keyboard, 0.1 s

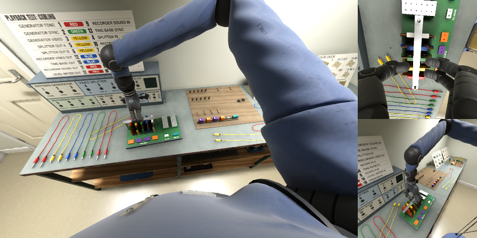R -240 565 463, 1 100 0, 19 0 -98, 33, tips 0 -29 158, 15 26 160, -15 26 160. Base. Head -7 52. Camera 712, 0 79 62, 100 0 0

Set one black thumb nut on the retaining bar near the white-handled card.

> z4 thumb 0 -4 4 index 0 4 4 middle 0 4 4
